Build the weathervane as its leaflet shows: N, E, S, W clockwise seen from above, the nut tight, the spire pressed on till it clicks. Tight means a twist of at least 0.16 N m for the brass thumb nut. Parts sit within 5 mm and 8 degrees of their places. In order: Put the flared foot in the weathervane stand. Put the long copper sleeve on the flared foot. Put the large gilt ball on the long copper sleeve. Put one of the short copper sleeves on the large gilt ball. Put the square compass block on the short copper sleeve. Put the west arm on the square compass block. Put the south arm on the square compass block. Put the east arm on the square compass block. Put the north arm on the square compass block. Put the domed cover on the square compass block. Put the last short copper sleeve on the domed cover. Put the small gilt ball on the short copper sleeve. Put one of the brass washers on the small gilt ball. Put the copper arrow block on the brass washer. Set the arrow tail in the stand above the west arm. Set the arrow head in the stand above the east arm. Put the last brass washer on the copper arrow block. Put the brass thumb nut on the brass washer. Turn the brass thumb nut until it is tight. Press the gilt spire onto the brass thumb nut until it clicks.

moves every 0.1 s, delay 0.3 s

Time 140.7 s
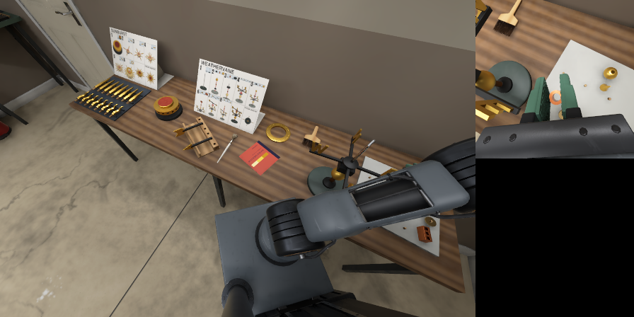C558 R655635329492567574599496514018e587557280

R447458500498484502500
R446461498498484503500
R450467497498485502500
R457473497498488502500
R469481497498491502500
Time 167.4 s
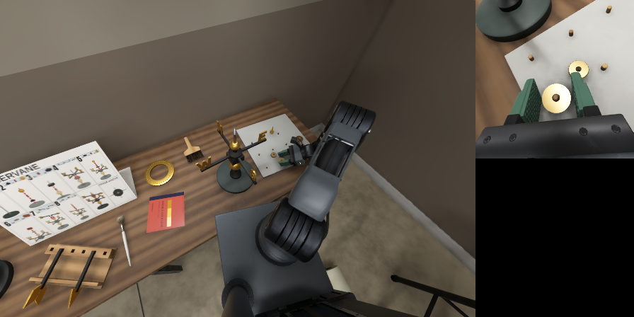C558 R551690368415553504505499600039e573587333

hold
R500497500
R500492500
R500483500
R499472499500499500500
R495460496500497501500
R489451492499495503500
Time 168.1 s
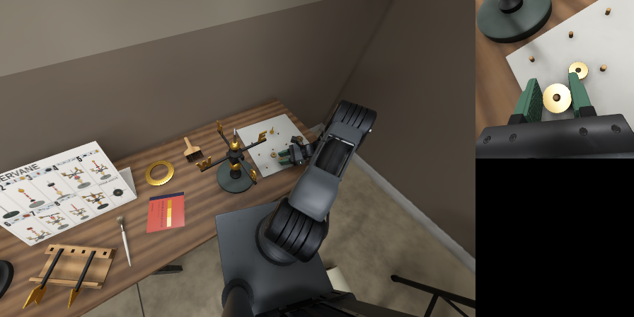C558 R551687368415553504505499600038e572584332

R482447487498493504500
R477446483498490504500
R473445480497487504500
R471446479496486504500
R470447480495486503500
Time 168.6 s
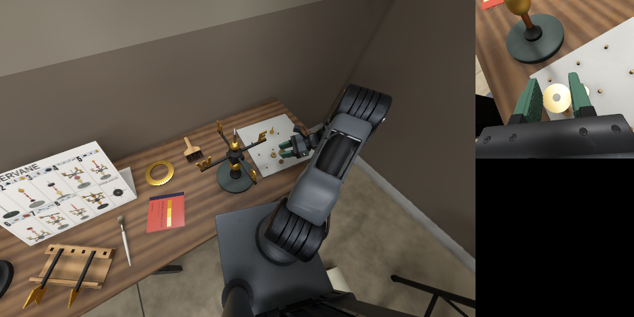C558 R546662364413550496496501600038e563564324

R470448483495486502500
R468449488496486501500
R466450492499487499500
R463451498502488499500
R462453502504490499500
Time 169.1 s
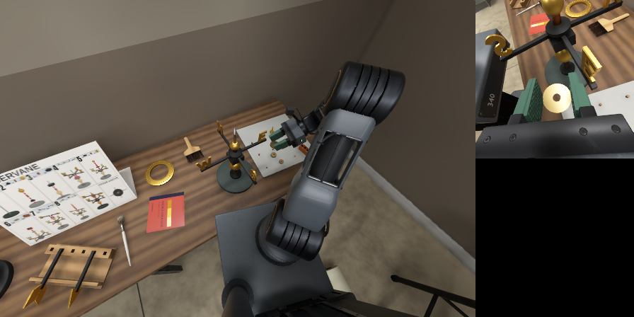C558 R529632354416545471471507595038e548547312

R465459505505492499500
R469465505506494499500
R478475505505497499500
R487485503504498500500
R494493502
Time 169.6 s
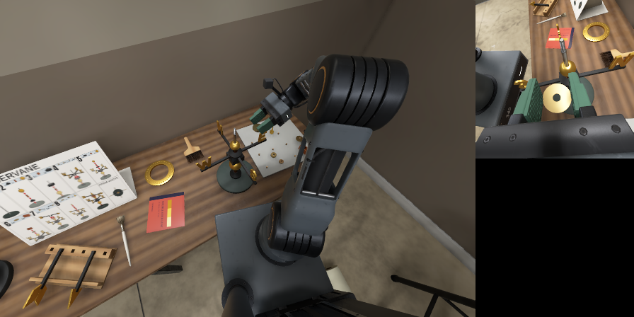C558 R510607354424550458453503588038e536540300

hold
hold
hold
R497501498
R493501496
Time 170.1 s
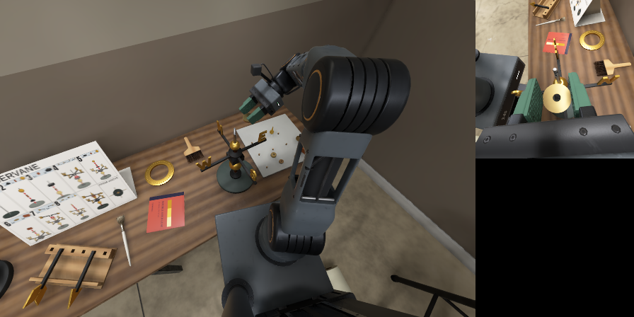C558 R504602355426552458450499587038e535539298

R487502493
R482503490
R481503488
R483504489
R488505492
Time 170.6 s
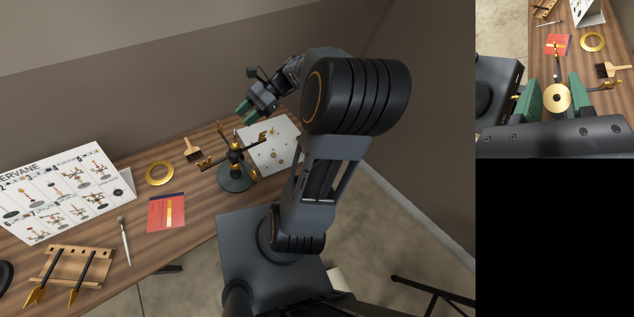C558 R499603352426552458450499587038e533538296

R492506495
R496509498
R499512500
R500517501
R500522500
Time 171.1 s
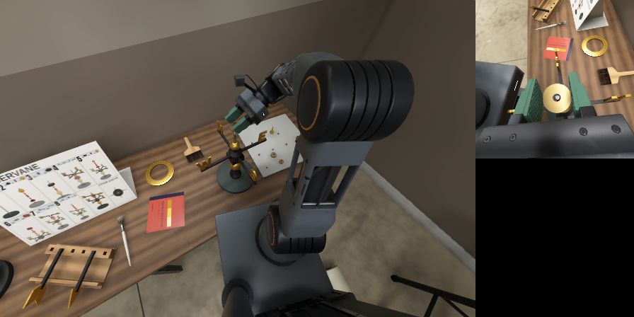C558 R492605348426552458450499587038e532538294

R500527500
R501529501
R501526500
R500520500
R500513500
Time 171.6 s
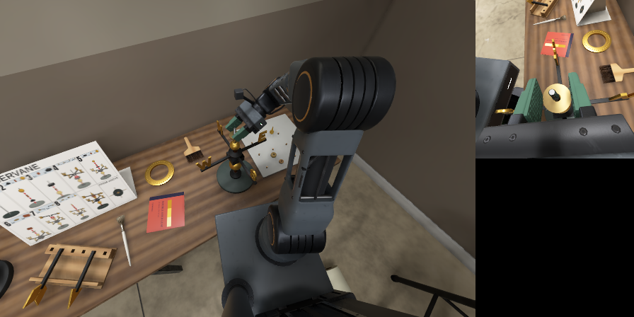C558 R492619348426552458450499587038e532540302

R500506500
R500502500
hold
hold
R500501500500500500516
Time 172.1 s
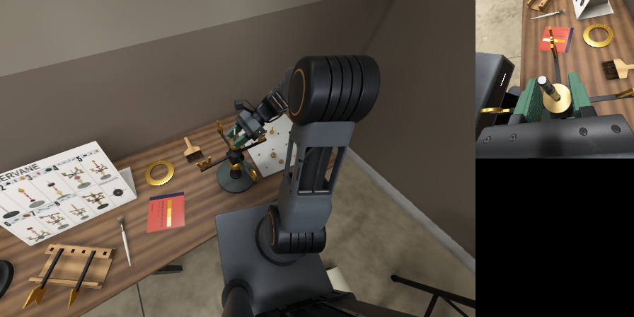C558 R492625348425552458451499587038e532542305

hold
hold
hold
hold
hold
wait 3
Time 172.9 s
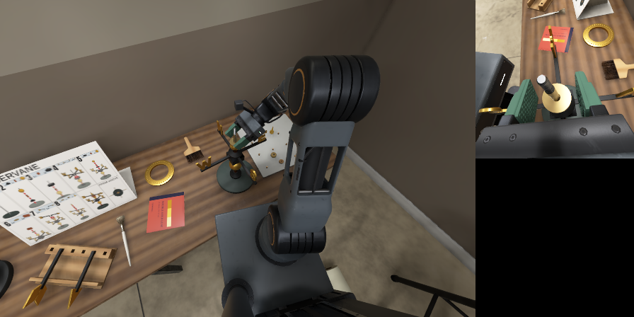C558 R492626348426552458451499587054e532542305

hold
R504498502
R509495505
R515491509
R522489514500502499488
R530490519501505499500
R537492523501509498500
R543499526502515497500
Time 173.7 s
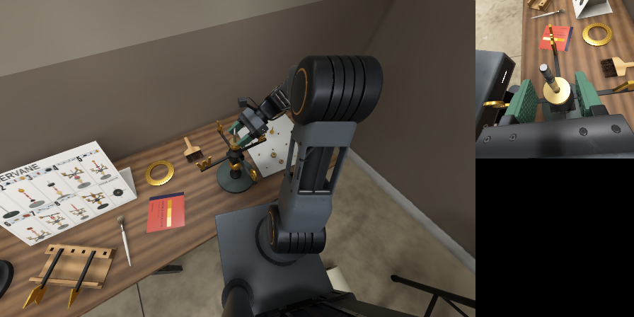C558 R497623351425552459451499587054e534542305

R546507528502519497500
R548516528502522496500
R549523526501525496500
R548529522500526497500
R546534520499525497500
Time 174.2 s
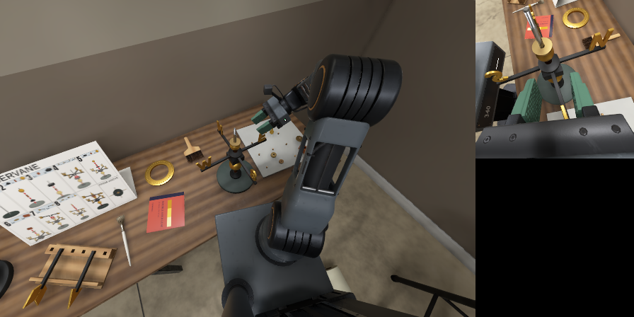C558 R520622365420557480475498597042e544544308

R545537519499525497500
R545539518499526497500
R545540516498526497500
R545541516498526497500
R546541515498525496500
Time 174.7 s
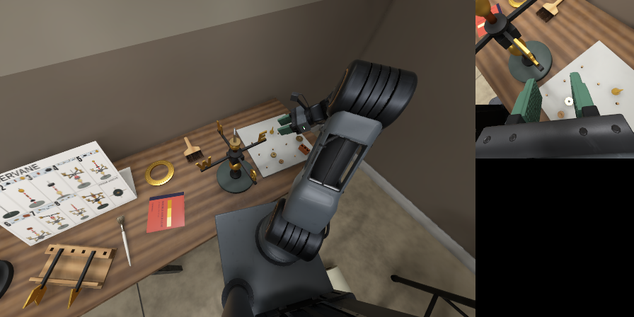C558 R547640376423561518522500597042e557551313

R547541514498525496500
R545540513498524496500
R541540511498522496500
R532537507498518496500
R522533504498513497500
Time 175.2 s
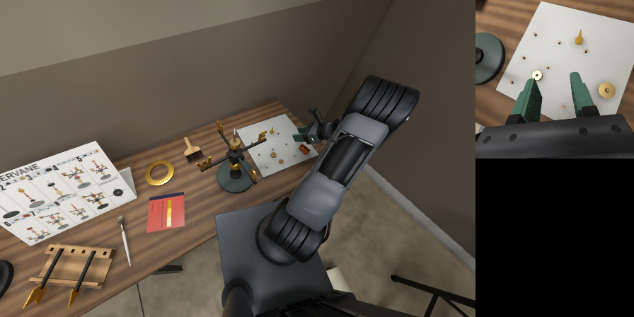C558 R572662385442566548565501576042e570563319

R512524503499507498500
R504516501
R501508500
hold
hold
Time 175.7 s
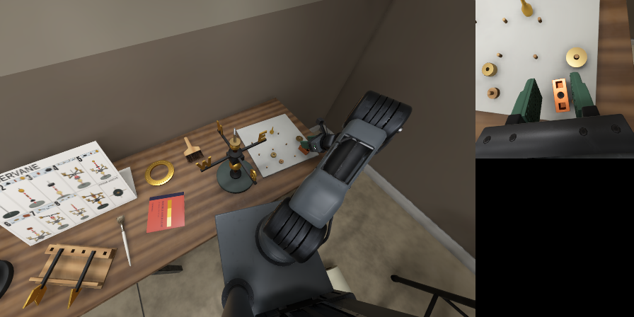C558 R585679388458570558581500559042e576573322

hold
R499502500
R499506501
R500509501500499500500
R500510501
R500510500
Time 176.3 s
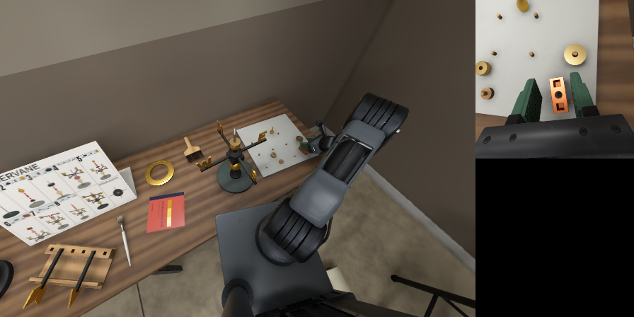C558 R585681388458570558581500559042e577575323

R500509501
R500506500
R500503500
hold
hold
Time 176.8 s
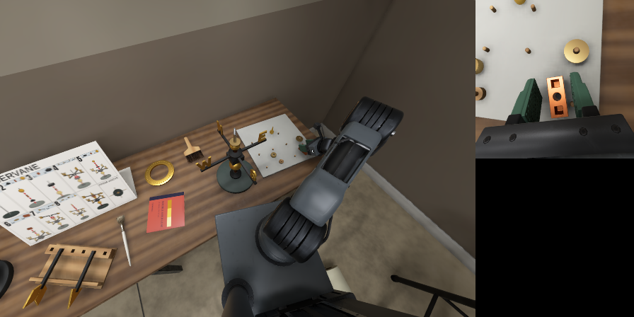C558 R585687388458570558581500559042e578579325

R500500500500500500460
R500500500500500500460
R500500500500500500460
R500500500500500500460
hold
hold
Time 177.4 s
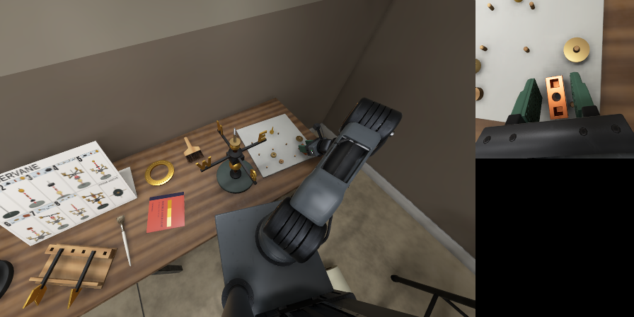C558 R585687388458570558581500559036e578579325

hold
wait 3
R500497500
R500493500
R500483500
R498473500500499500500
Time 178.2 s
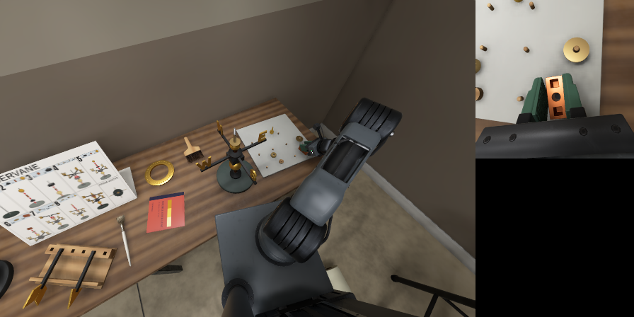C558 R585687388458570558581500559024e578579325

R492462498500496501500
R484456496500492502500
R475453494501486502500
R466453491501481502500
R461454488500479503500
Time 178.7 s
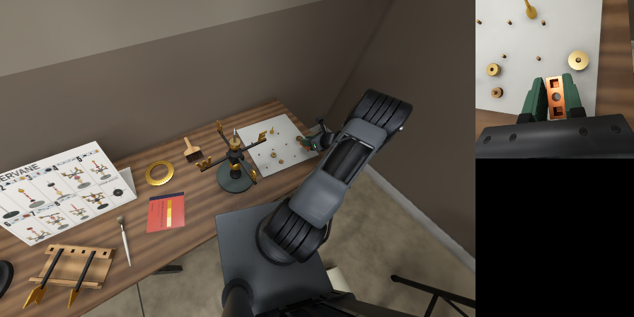C558 R582670387454569555577501564024e573567320

R458454487500477503500
R457455486500475502500
R458456484500475501500
R459456483500476500500
R459456483499476500500
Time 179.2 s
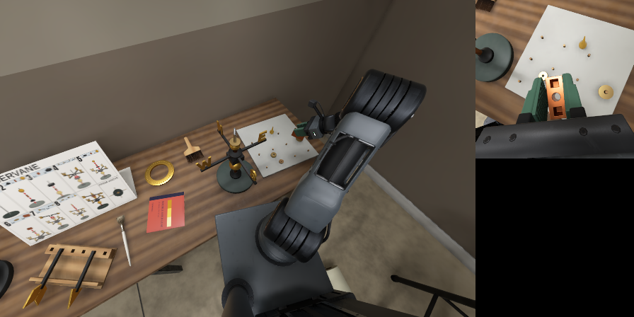C558 R561645381433567532545502589024e560552313

R459456483499476499500
R459458482500476499500
R458460481500476499500
R456462480500477499500
R455464480501478500500
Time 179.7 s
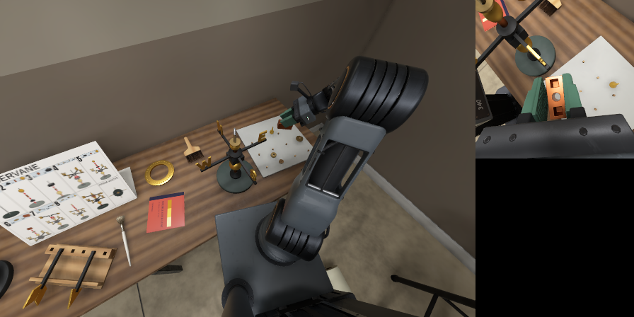C558 R538621371427569500502502600024e546543303

R455466479501478500500
R459470480501480500500
R466476483501484501500
R476482487501488501500
R485489492501493501500
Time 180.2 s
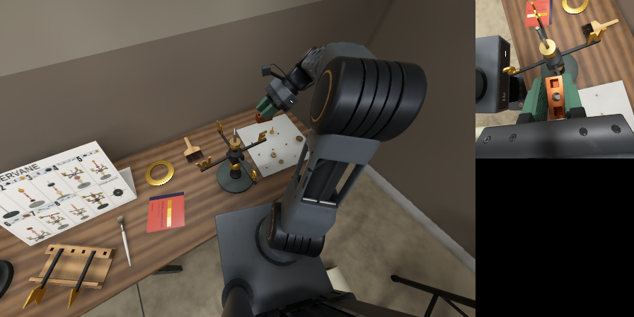C558 R514602360435570472462501592024e536538294

R493494496
R498498499
hold
R500500501500499500500
hold
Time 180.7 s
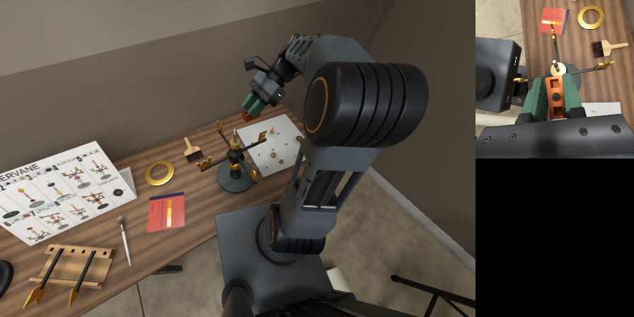C558 R506597356438570465451499587024e533537291

R500499500
R497499498
R493500495
R487501492
R481501490
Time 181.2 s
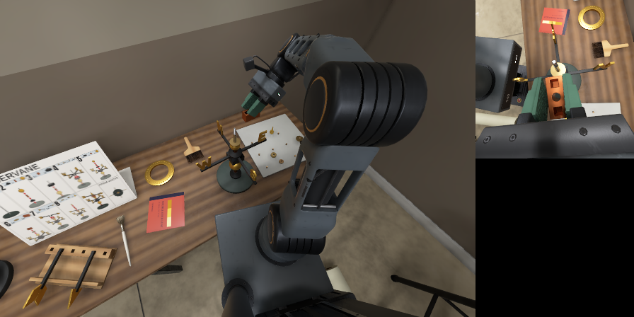C558 R505597355438570465450499587024e533537291

R479502488
R479502487
R484503490
R490505493
R495508497
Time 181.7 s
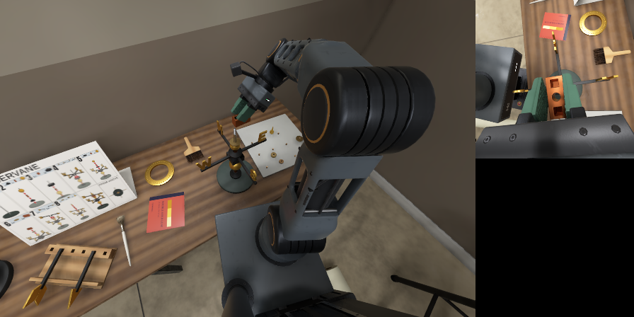C558 R495598350438570465450500587024e532536286

R498510499
R500515500
R500520500
R500525501
R500527501
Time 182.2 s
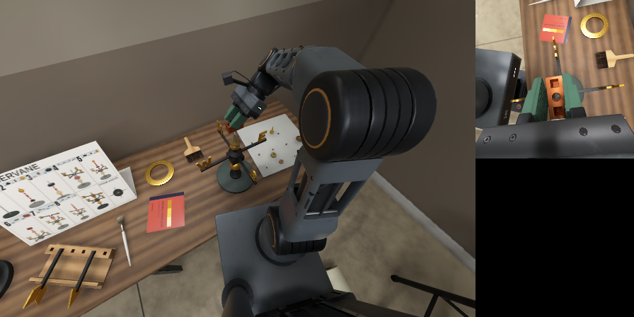C558 R492604348438570465450499587024e531536287

R501525500
R501521500
R500512500
R500505500
R500502500
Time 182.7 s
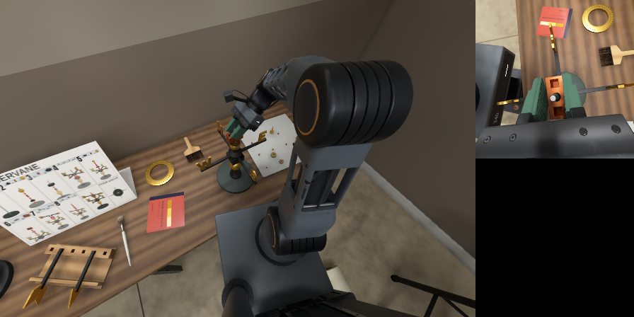C558 R492618348438570465450500587024e530537293

hold
hold
hold
R500499500500500500514
hold
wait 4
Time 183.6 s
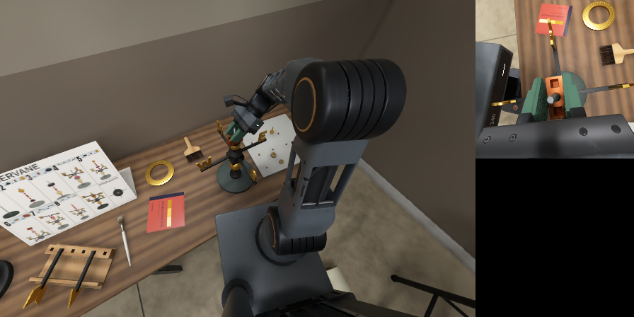C558 R492620348438570465450500587024e530538294

hold
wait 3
R504499502
R508496505
R514493509
R519490512
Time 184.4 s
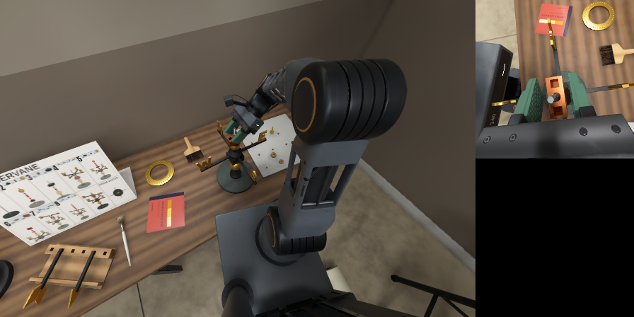C558 R493619348438570465450500587038e531538294

R521490518501501497500
R521493525502503492494
R515499533505506486500
R508504541508508480500
R500508549511510476500
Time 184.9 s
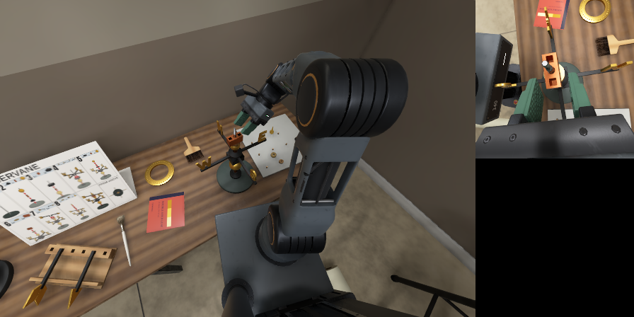C558 R503615357441574467452501588038e532539297

R495508554515512475500
R493506551516513478500
R493504544515511482500
R494503532512508488500
R495502520509505493500
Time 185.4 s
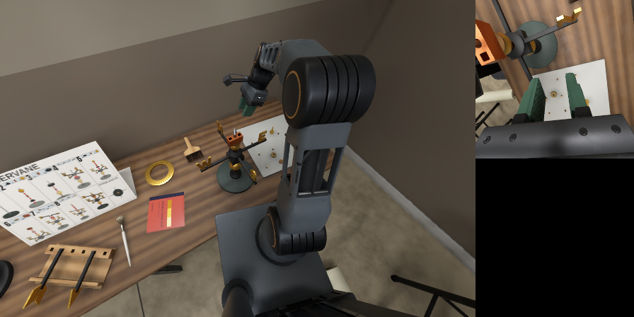C558 R503618383473596494471498596032e528542305

R498501509
R499500503
hold
hold
hold
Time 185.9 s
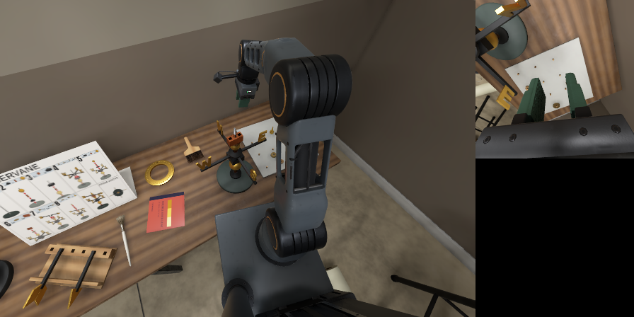C558 R501619393486599508478489597032e525544308

B499500505
B498500515
B497500527
R499500500 B496500537
B495500545
R499500499 B494500553
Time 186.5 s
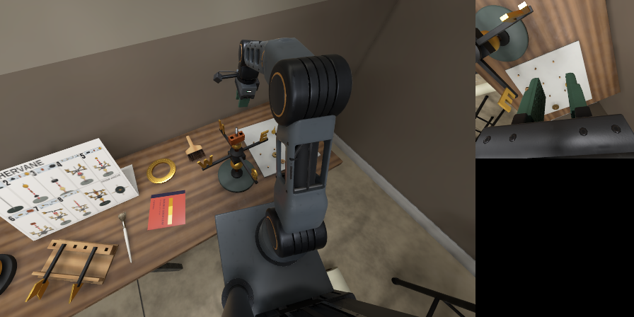C558 R501619393486599508478489597032e525544308

B494500561
B493499567
B492499572
B491499574
R500500500 B491499577
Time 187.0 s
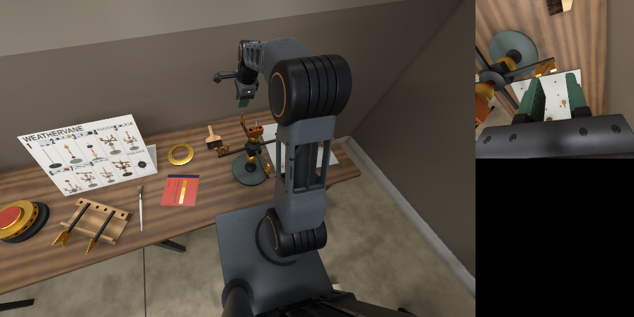C558 R501619392486599508478489597032e525544308

B491499579
B491499578
B492499575
B492499572
B492499567
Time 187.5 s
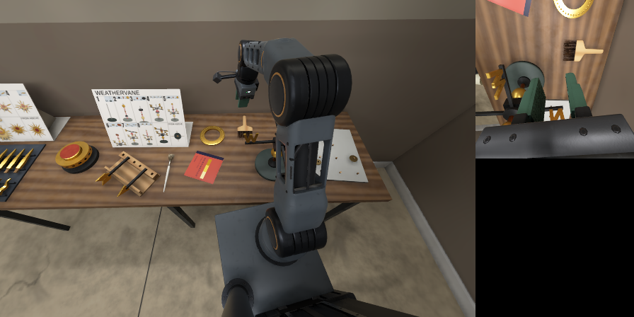C558 R501619392486599508478489597032e525544308

B493499560
B494499553
B495500544
B496500535
R501500500 B497500526
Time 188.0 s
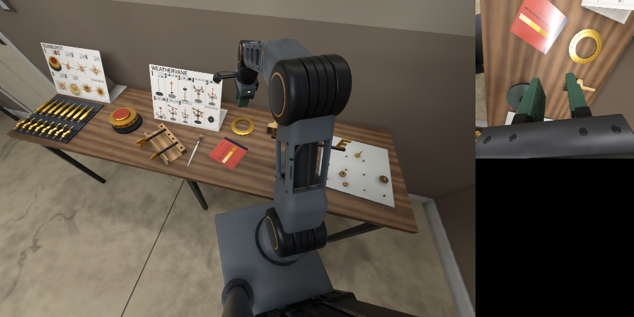C558 R501619392486599508478489597032e525544308

R501500501 B499500516
R501500501 B501500507
R501500501 B508500510
B521500523
B534501539
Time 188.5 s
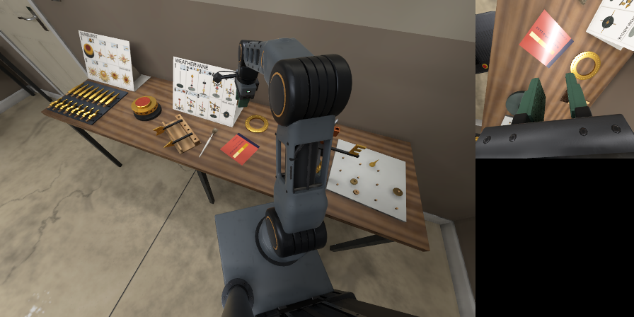C558 R501619393486599508478489597032e525544308

R498502502 B545502553
B553503562
B558504567
R499500501 B560504568
B559504565
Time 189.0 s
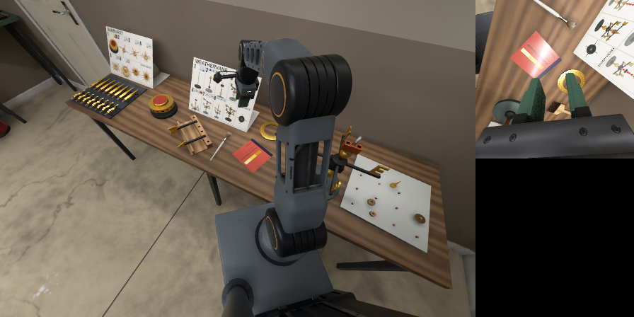C558 R501619393486599508478489597032e525544309

B554503559
B544502548
R501499498 B533501536
B522501524
hold
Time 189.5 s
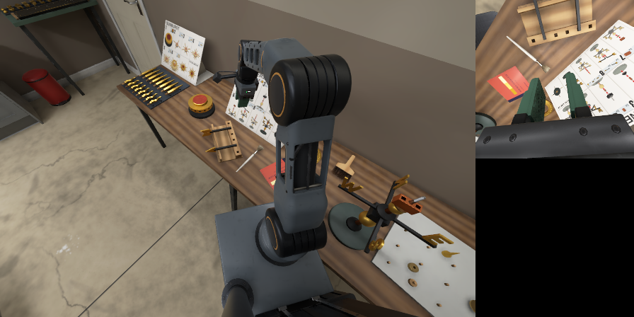C558 R501619392486599508478489597032e525544308

R502499499
hold
hold
hold
hold
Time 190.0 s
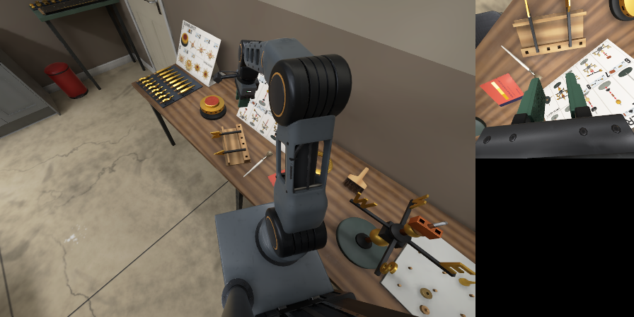C558 R501619393486599508478489597032e525544309

R499506503499500499500
R498515507498501499500
R496528512497501498500
R495538517496501497500
R494549520495502496500
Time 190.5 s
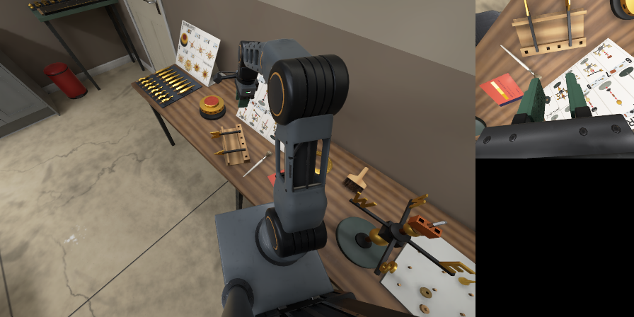C558 R501622394487599507478490597032e524546311

R493557522496502495500
R493559522497502496500
R493559521498502496500
R494552519500502497500
R495545517501502497500
